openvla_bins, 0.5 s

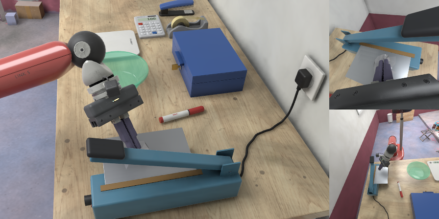R -67 78 709, 42 90 15, -76 44 -48, 2. Camera 1443, 2 -72 -69

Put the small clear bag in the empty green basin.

123 119 132 131 123 127 2
